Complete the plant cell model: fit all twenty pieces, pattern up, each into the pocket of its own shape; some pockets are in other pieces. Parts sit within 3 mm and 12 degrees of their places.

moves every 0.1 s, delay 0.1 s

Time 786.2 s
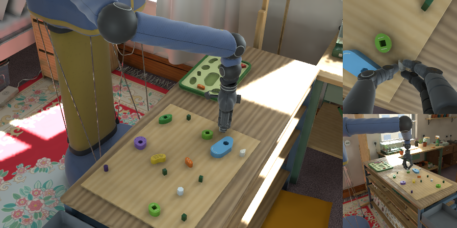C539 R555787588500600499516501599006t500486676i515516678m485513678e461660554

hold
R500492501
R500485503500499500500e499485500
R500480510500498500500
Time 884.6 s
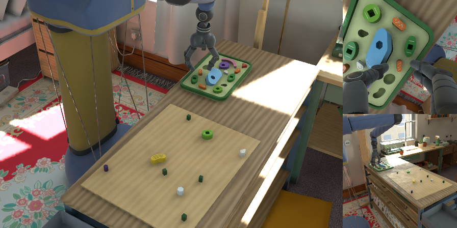C539 R535780685499600500400499503058t500460677i515535678m485545679e506649594

R502494455499499500500t500494501m500492499
R502499444499499500500t500493502
R503503438500499500500
R503503435500498500500e458489463
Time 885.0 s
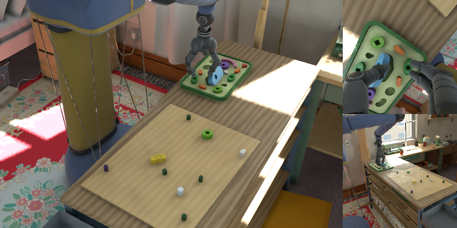C539 R536777665499600499400499501053t500460677i515535678m485535678e495643582

R501500436499497500500t500499500e458486466
R500498435499497500500t500506499e457487468
R499499435500498500500t500508498e458488472
R500500434500498500500e459491474
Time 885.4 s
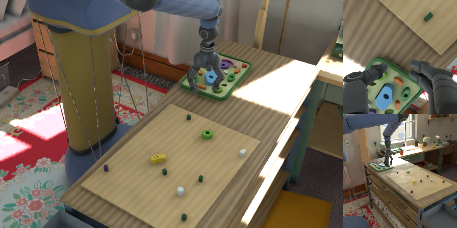C539 R537777637499600500400499497054t500458678i515535678m485535678e478641567

R501500434499497500500e461491477
R501500437e465492481
R500500442499498500500e470493485
R500500448499498499500e473494487
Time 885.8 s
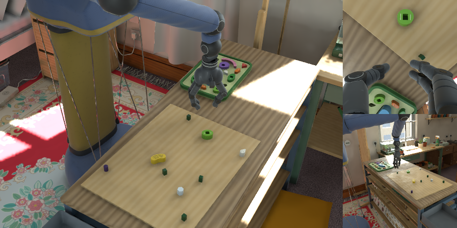C539 R538778609499600500400499494050t500463676i515535678m485535678e463639557

R500500454499498499500e478495490
R500500459e483496493
R500501464499499500500
R500502471
